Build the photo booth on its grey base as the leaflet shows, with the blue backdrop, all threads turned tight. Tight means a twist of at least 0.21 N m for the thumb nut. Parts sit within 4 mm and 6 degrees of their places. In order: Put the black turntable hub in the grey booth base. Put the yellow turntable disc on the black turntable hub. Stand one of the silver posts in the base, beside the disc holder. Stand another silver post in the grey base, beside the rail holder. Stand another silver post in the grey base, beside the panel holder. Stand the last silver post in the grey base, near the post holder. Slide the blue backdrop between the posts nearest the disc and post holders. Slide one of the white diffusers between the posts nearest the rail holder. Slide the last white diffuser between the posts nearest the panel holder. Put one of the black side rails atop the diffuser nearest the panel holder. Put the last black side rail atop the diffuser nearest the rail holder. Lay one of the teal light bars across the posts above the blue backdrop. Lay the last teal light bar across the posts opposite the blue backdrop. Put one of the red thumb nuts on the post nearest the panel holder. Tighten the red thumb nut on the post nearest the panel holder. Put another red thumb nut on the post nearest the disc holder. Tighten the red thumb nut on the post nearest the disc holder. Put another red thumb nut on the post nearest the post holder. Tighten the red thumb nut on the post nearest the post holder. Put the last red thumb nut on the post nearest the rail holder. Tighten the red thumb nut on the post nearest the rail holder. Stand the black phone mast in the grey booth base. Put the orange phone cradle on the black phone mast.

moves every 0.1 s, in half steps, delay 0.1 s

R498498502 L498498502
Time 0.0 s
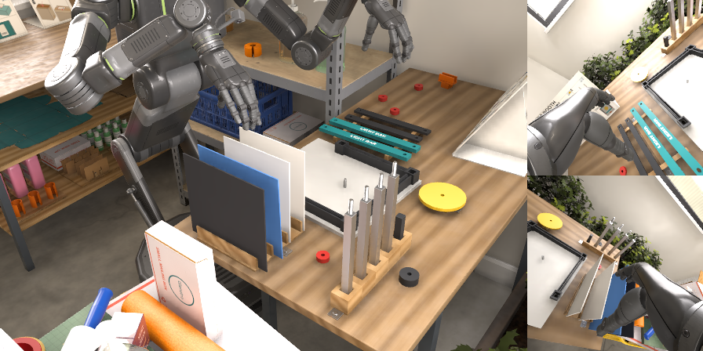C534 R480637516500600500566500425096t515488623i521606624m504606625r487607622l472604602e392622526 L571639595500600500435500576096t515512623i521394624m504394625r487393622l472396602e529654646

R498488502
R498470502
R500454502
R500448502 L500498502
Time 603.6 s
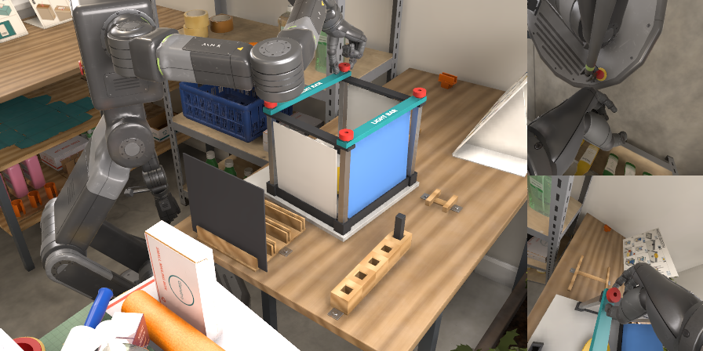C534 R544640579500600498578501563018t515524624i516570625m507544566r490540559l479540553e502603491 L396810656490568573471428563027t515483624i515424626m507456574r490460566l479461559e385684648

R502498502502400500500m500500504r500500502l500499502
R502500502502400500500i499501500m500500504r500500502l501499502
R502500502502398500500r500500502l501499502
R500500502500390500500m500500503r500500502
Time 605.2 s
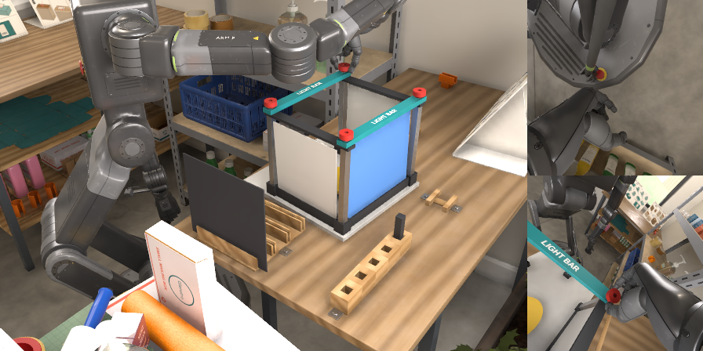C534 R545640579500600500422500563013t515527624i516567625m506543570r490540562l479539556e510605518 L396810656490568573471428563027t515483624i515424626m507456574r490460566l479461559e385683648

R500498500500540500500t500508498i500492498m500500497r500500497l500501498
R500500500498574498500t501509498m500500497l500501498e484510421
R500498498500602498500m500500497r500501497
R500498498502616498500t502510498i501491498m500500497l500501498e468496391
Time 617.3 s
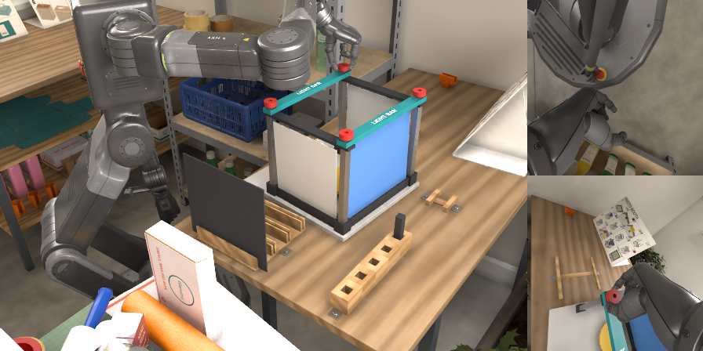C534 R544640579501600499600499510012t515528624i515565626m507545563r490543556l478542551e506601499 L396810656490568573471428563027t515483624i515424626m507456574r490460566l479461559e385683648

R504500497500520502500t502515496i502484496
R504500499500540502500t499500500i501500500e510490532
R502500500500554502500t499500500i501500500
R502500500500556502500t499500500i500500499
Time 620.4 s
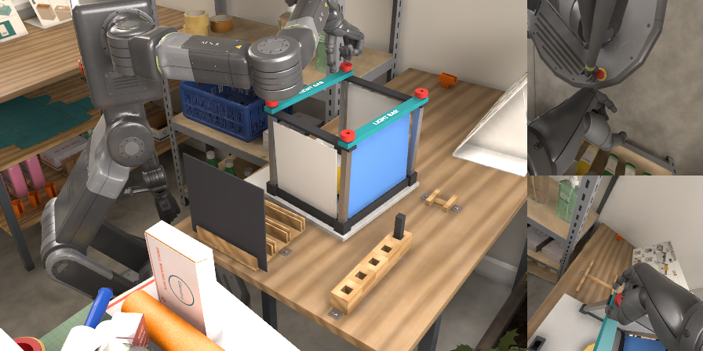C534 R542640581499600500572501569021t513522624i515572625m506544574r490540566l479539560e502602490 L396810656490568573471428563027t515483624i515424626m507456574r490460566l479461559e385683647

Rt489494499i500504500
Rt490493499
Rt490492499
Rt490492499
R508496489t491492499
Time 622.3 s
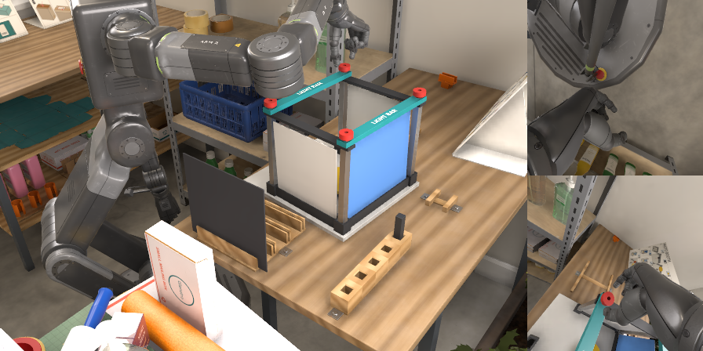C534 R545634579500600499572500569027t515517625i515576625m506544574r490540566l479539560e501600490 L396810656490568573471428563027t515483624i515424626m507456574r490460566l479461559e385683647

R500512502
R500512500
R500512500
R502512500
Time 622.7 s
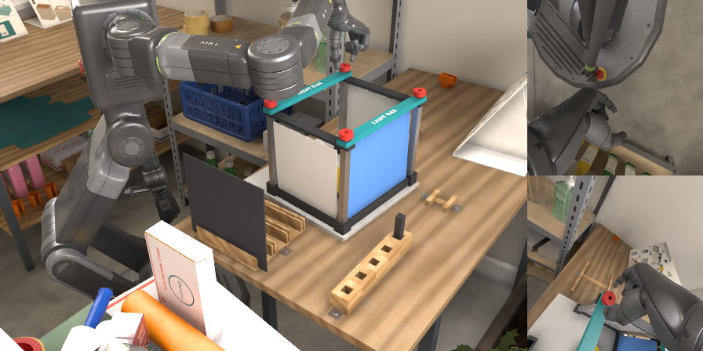C534 R545637579500600500572500569027t515517625i515576625m506544574r490540566l479539560e501601489 L396810656490568573471428563027t515483624i515424626m507456574r490460566l479461559e385683647

R502512500
R502512502
R500508502
hold
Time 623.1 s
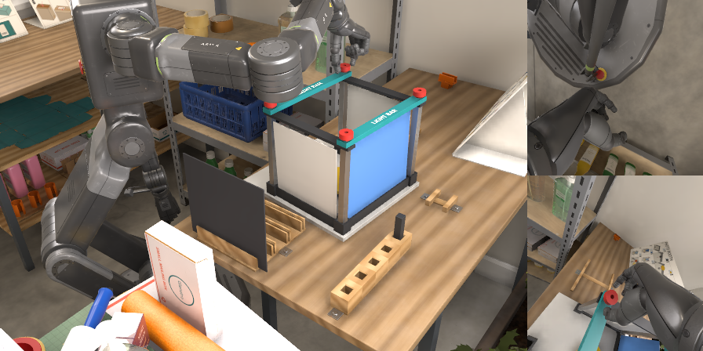C534 R545639579500600500572500569027t515517625i515576625m506544574r490540566l479539560e501602489 L396810656490568573471428563027t515483624i515424626m507456574r490460566l479461559e385683647

hold
Rt500501500i500499500
Rt500507500i500494500
Rt500504500i500495500
Rt500505499i500495499m500500499r500500499l500500499
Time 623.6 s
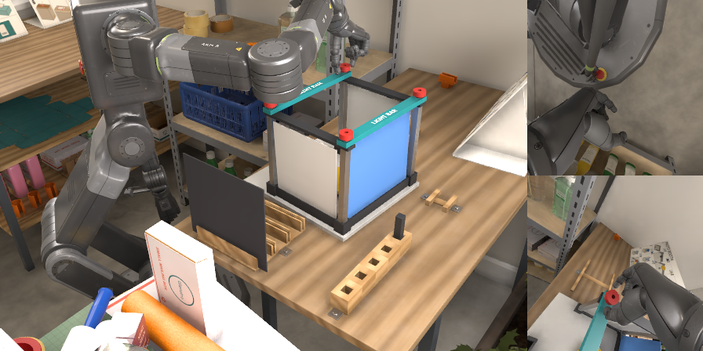C534 R545640579500600500572500569025t515519625i515574625m506544574r490540566l479539560e501602489 L396810656490568573471428563027t515483624i515424626m507456574r490460566l479461559e385683647

Rt500502500i500498500m500500501r500500501l501500500
Rt500504500i500496500m500500501r500500501
hold
Rt500501500i499500500r500500499
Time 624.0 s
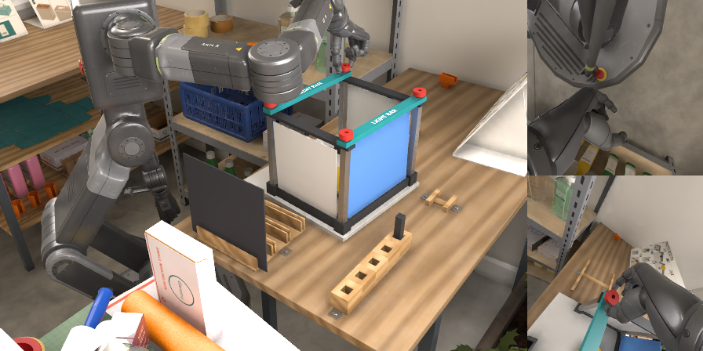C534 R545640579500600500572500569017t515524624i516568625m507544575r490540567l479539560e501602489 L396810656490568573471428563027t515483624i515424626m507456574r490460566l479461559e385683647

Rt500505499i500497499m500500499l500500499
Rt501510498i501492498m500500497r500500497l500500497
Rt501512497i502490497r500500497
Ri501492498m500500497r500500497l501500497
Rt501513497i501491498m500500497r500500497
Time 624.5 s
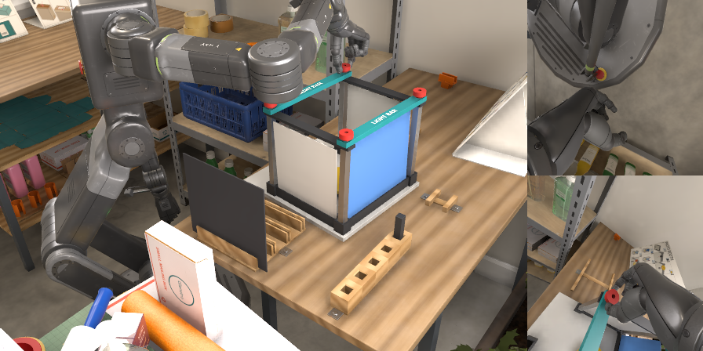C534 R545640579500600500572500569013t515526624i516565624m507544572r490540564l479539557e501602489 L396810656490568573471428563027t515483624i515424626m507456574r490460566l479461559e385683647

Rm500500497r500500497l501500498
Rm500500497r500500497l500500498
Rm500500497r500500497l500500498
hold
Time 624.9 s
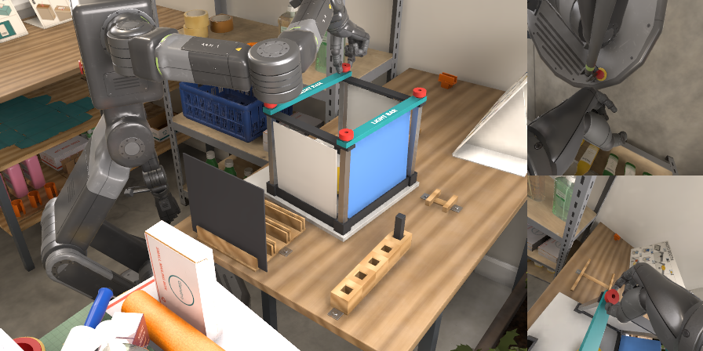C534 R545640579500600500572500569012t515527624i516565625m507544568r490540560l479539555e501602489 L396810656490568573471428563027t515483624i515424626m507456574r490460566l479461559e385683647

Rm500500497r500501498l500501498
R502500502500504500500
R502498502500516500500m500500497r500501498
R500500502498536500500
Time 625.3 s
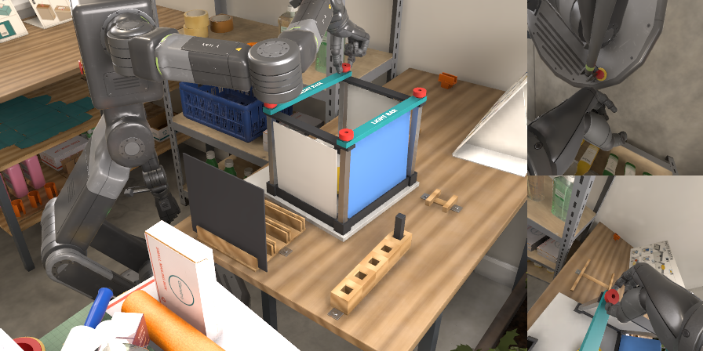C534 R545640579500600500574500568013t515527624i516564625m507544565r490541558l479540552e501602489 L396810656490568573471428563027t515483624i515424626m507456574r490460566l479461559e385683647

R500500502498568500500m500501498r499501499l500501499e513484526
R500500502498594500500
R502500502500608498500
R502498502500602498500t502508498i501494498
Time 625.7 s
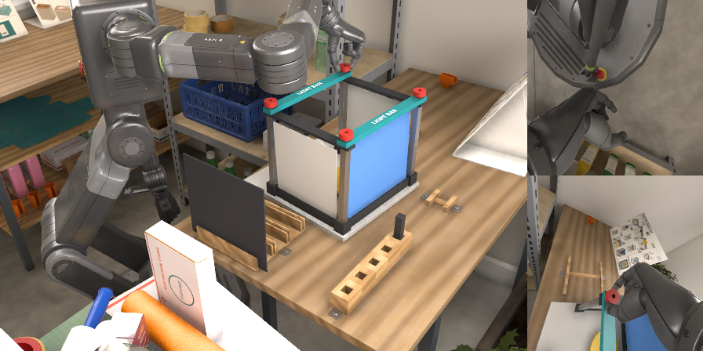C534 R545640579500600499597500525013t514527624i516565625m507545562r490541557l478541551e503600494 L396810656490568573471428563027t515483624i515424626m507456574r490460566l479461559e385683647

R502498502498572500500t501502500i500499500
R502500502498544500500t501499500i500501500e511488540
R502500502498528500500t501499500i500501500
R500500500500524500500t501499500i500502500
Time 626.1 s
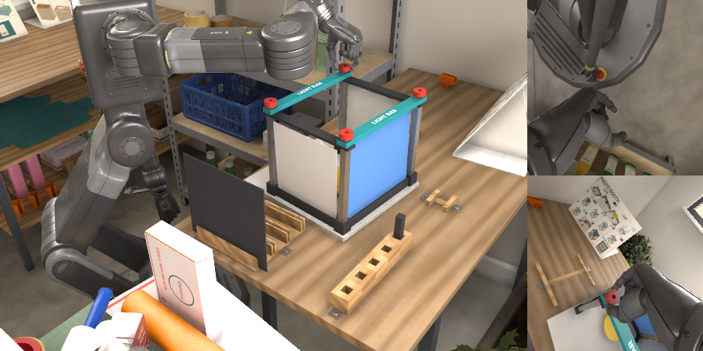C534 R545640579501600499598499481015t513525624i516566625m507545562r490541556l478541551e507599505 L396810656490568573471428563027t515483624i515424626m507456574r490460566l479461559e385683647

R500500500500524502500t501498500i500503500
R500500500500514500500
R502498502498482500500i500501500
R500498500498444500500
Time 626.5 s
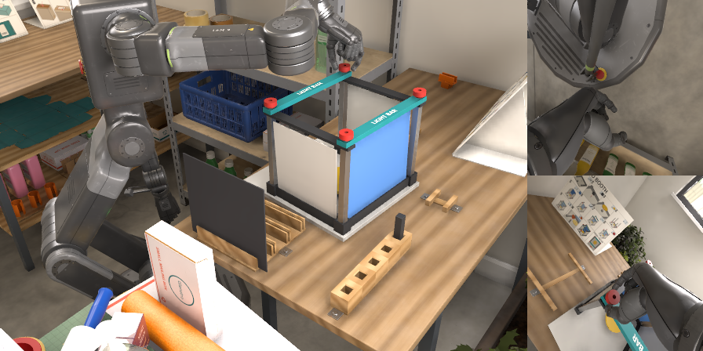C534 R545640579500600499595499469019t514523624i516569625m507545562r490541556l478541551e508598509 L396810656490568573471428563027t515483624i515424626m507456574r490460566l479461559e385683647

R500498498500414502500i500501500m500499505r501498503l500499501
R498500498500396502500t501499500m500499506r500499506l500498505
R500500498500386500500i499502500m500500507l501498505e470512421
R500498500502384500500m500500506r500500503l500500503
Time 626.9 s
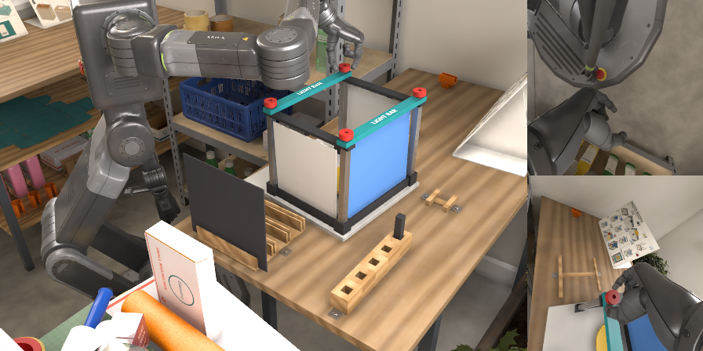C534 R545640579500600498596501527019t514522624i516570625m507544567r490540561l478539554e505600498 L396810656490568573471428563027t515483624i515424626m507456574r490460566l479461559e385683647

R502498500502392500500m499500505r500500502l500500502
R502498500502398500500r500500502
R502498500502400500500m500500502r500500502l501500502
R502498502502400500500r500500502
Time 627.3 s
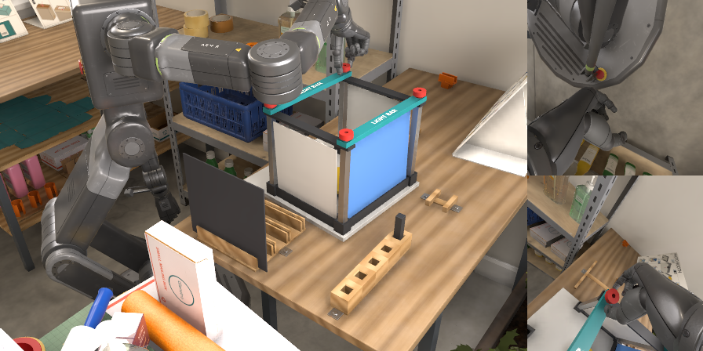C534 R545640579501600498553501585020t515522624i515571625m506544573r490540564l478539557e501603489 L396810656490568573471428563027t515483624i515424626m507456574r490460566l479461559e385683647

R502500502502396502500m500500501r500500502l501500502
R500500502500390502500
R500498502500388500500e532504581
R500500502500384500500t500501500i500501500
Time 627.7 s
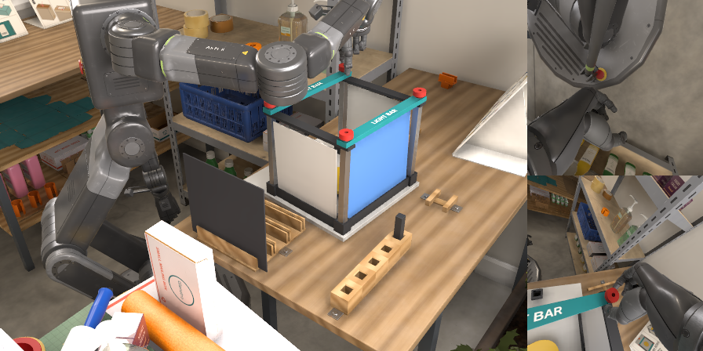C534 R545640579501600499485501599020t515522624i515571625m506543574r490540566l479539559e504607495 L396810656490568573471428563027t515483624i515424626m507456574r490460566l479461559e385683647

R502498502500394500500t500505500i500497500
R500498502500410500500
R500498502498454500500t500504500
R500498500498512500500t500502500i500497500e498496488
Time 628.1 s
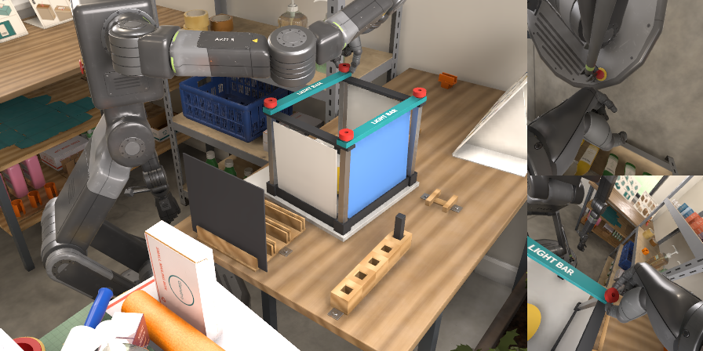C534 R545640579500600501427499568015t515526624i515569625m506543574r490540566l479539559e509606514 L396810656490568573471428563027t515483624i515424626m507456574r490460566l479461559e385683647

R500500498498564500500i500499500
R499498496500594498500t501506498i501496499m500500499r500500499l500500499
R498498498500608498500t501510497i501491498m500500497r500500497l500500497e470504395
R498498498500614500500t501511497i501489497
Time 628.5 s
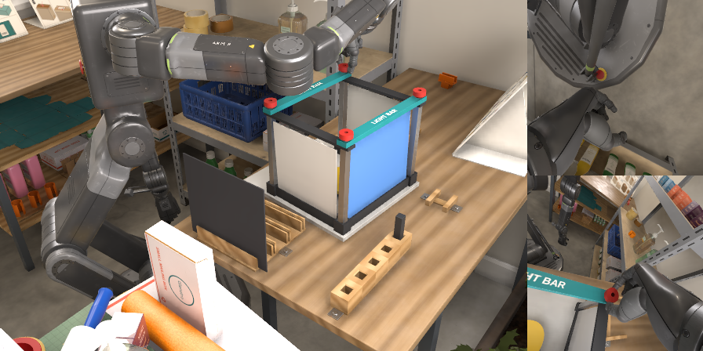C534 R546640579501600499463501593012t514528624i516568625m506543573r490540565l479539559e508606506 L396810656490568573471428563027t515483624i515424626m507456574r490460566l479461559e385683647

R498498502502612500500t503510498m500500497r500500497l501500497
R498498502502606498500t503511498i501490498m500500497r500500497e475478442
R497496504502602498500i501491498m500500497l501501498
R497498504500602498500t504512497m500500497r500500497l500500498
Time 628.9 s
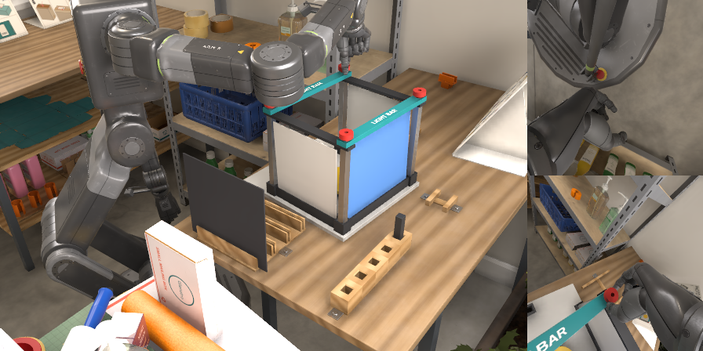C534 R546640578500600499535501594011t513529624i515565625m506544569r490540561l479539555e502604490 L396810656490568573471428563027t515483624i515424626m507456574r490460566l479461559e385683647

R497498506500602498500m500500497l500500498e503498506
R499498506500606498500t505511497i501492498m500500497r500501497l500500498
R499498508502612498500
R501498508500614498500i501493498m500501497r500501498l500501499
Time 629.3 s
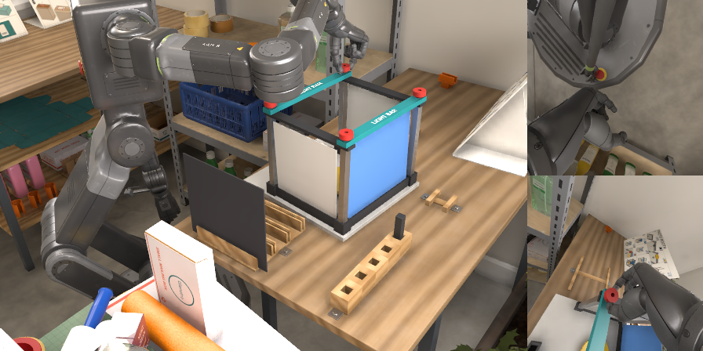C534 R545640578500600499587501549011t513528624i515565625m506544565r490540558l479540553e502602490 L396810656490568573471428563027t515483624i515424626m507456574r490460566l479461559e385683647

R501498508500614498500t504508498i501495499m500501499e531476587
R501496508498600498500t501503500i500498500m500500501r500500501e527474586
R503496508498578498500t501500500i500501500l500499501e519482571
R503498506498524498500t501499500i500501500
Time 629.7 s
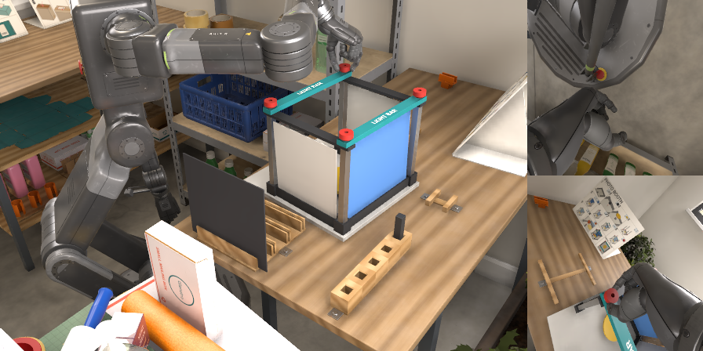C534 R545640578499600499598500480013t511527624i515566625m506544565r490541558l479541552e507599504 L396810656490568573471428563027t515483624i515424626m507456574r490460566l479461559e385683647

R503498504500470498500t502499500i500502500
R502498500500422500500t502499500i500502500
R500498500500398500500t502499500
R500498498500388500500t502499500i500500499e470510421
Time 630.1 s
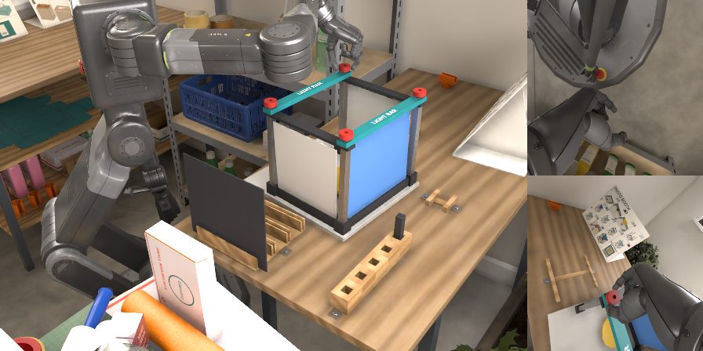C534 R545640579500600499600500505017t512524624i515569625m506544565r490541559l478539553e507599502 L396810656490568573471428563027t515483624i515424626m507456574r490460566l479461559e385683647

R500500500500386500500i500499500
R502498500502392500500
R502500500502396500500
R502498500502400500500t500499500i500501500m500499503r500500502l501500502
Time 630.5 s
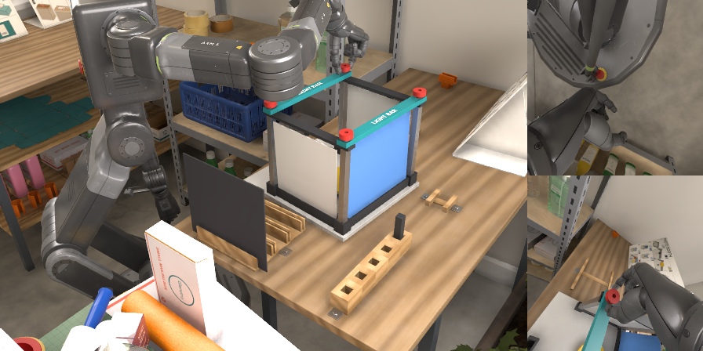C534 R545640579500600498569501572017t514524624i515568625m506544565r490541559l478539553e502602490 L396810656490568573471428563027t515483624i515424626m507456574r490460566l479461559e385683647

R502498502502402500500t501499500i500502500m500499506r500498503
R502498502502398500500t501499500m500500506r500498503l500501504
R502500502500392500500t501499500m500501504r500499503l500500503
R502500502500386500500i500501500m500500502l500500503e530504577
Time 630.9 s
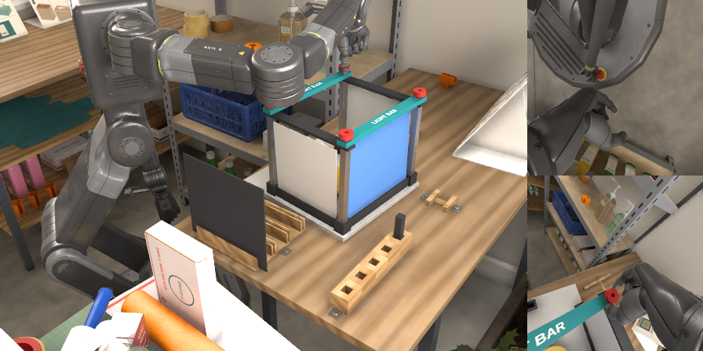C534 R545640579501600499508501600019t514523624i515570625m506543571r490539562l479540556e502606492 L396810656490568573471428563027t515483624i515424626m507456574r490460566l479461559e386683647

R500500502500384500500m500500502r500500502
R500496502500390500500t501505500i500497500m500500502r500501503l500499502
R497498504500406500500
R500498502498430500500t500504500l500500501
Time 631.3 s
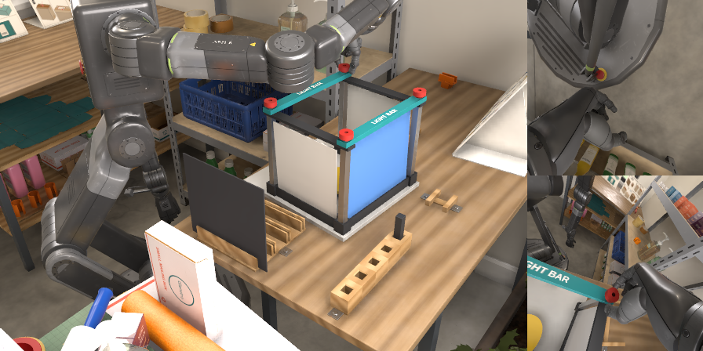C534 R545640579501600501438500578017t515525624i515570625m507543574r490539565l479539559e508606508 L396810656490568573471428563027t515483624i515424626m507456574r490460566l479461559e385683648

R500498500498464500500t500499500
R500498498498488500500t500504499i500496499r500500499
Rt501509498i501491498m500500497r500500497l501500497
Rt501512497i502488497
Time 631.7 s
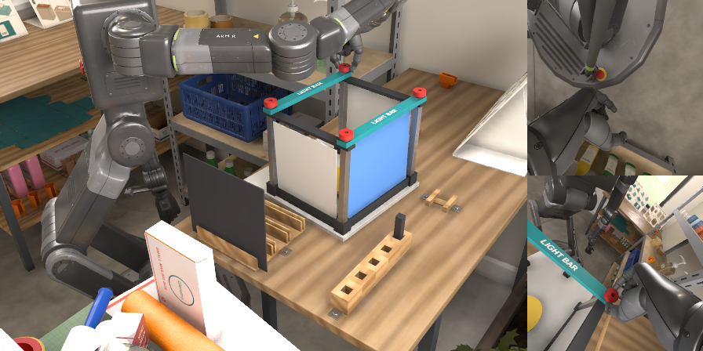C534 R545640579500600501421500562013t515528624i515568625m507543574r490540565l478539559e510605519 L396810656490568573471428563027t515483624i515424626m507456574r490460566l479461559e385683648

Rm500500497r500500497
Rm500500497r500500497l501500497
R498498500500508500500m500500497
R498500500500520500500m500500497r500500497l500500498
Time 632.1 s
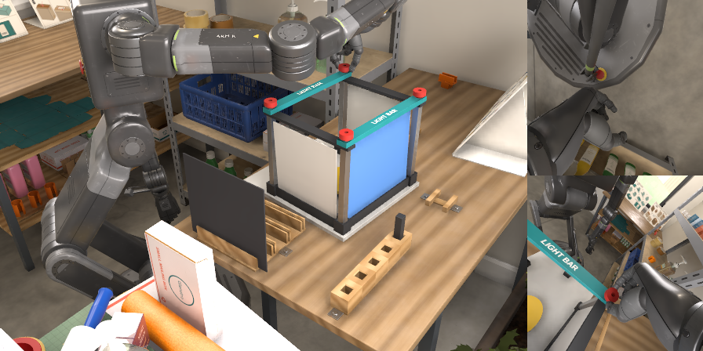C534 R545640579500600500422500562011t515529624i516567625m507543569r491540561l479539555e510605519 L396810656490568573471428563027t515483624i515424626m507456574r490460566l479461559e385683648

R500500498500546500500m500500497r499500497l500500498e491502444
R500500498500580498500
R500500498500608498500m500500497r500501498l500501498
R498500498502618500500
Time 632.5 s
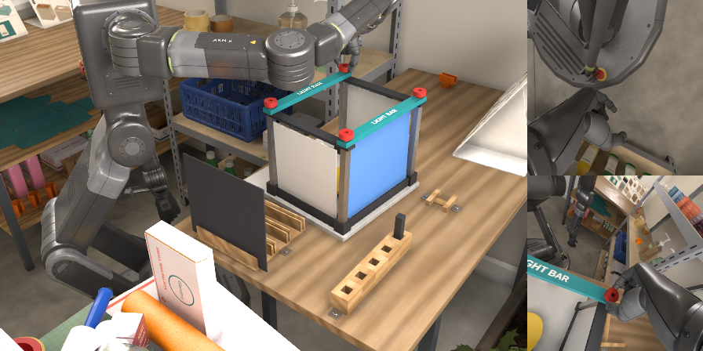C534 R545640579501600499451501587011t515529624i516567625m507543566r490540558l479539553e508605509 L396810656490568573471428563027t515483624i515424626m507456574r490460566l479461559e385683648

R500498500502616500500
R500500502502608498500t503510498m500501499r499501499l500501499e472480434
R499498504502604498500
R497498504502598498500
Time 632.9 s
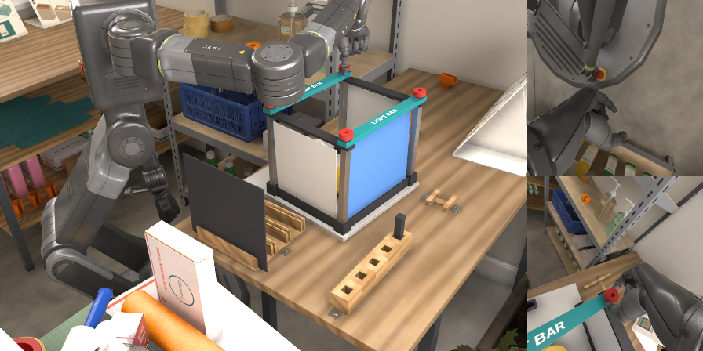C534 R545640579501600499526501597012t515528624i516566625m507544564r490541557l478541552e502605492 L395810656490568573471428563027t515483624i515424626m507456574r490460566l479461559e385683647

R499500504502598500500t502512497m500501499r500502499l500501499
R499500504500602500500
R499500504500608500500
R501500506500614500500
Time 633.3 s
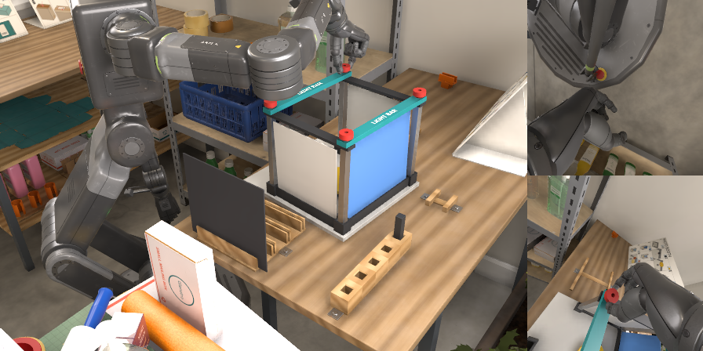C534 R545640578500600499581500559012t514528624i516566625m507545563r490543556l478542551e501601489 L396810656490568573471428563027t515483624i515424626m507456574r490460566l479461559e385683647

R501498506500618500500
R501498506498610498500t502506499i500495499
R503498504498598498500t501500500i500501500
Rt501499500
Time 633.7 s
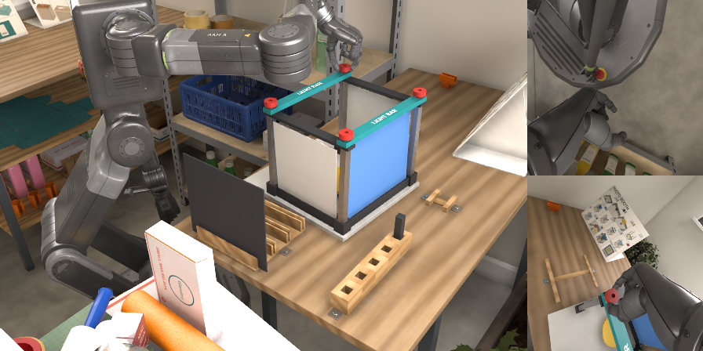C534 R545640578500600500599500488013t513527624i516566625m507545563r490543556l478542551e506599502 L396810656490568573471428563027t515483624i515424626m507456574r490460566l479461559e385683647

R501500504498496502500t502499500i501502500
R502500500498442502500t502499500i500503500
R500500498498408502500i500501500e478504424
R501500496500392500500i500499500
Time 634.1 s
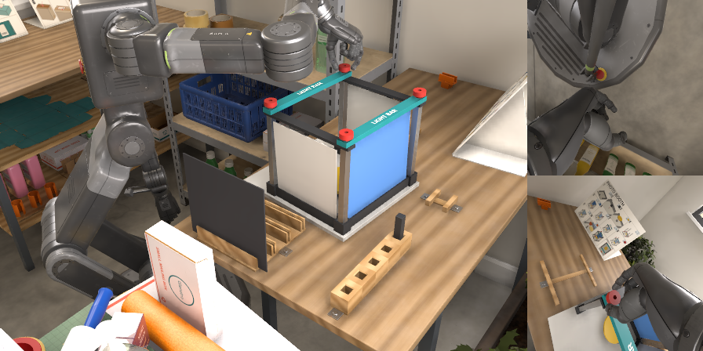C534 R545640579500600499600500496017t514524624i516569625m507545563r490543556l478542551e507599504 L396810656490568573471428563027t515483624i515424626m507456574r490460566l479461559e385683647

R500498498500386500500
R500498498500388500500t500501499
R502498500500392500500
R502500500502396500500t500498500i500501500m500499503r500499502l500499502e490512481
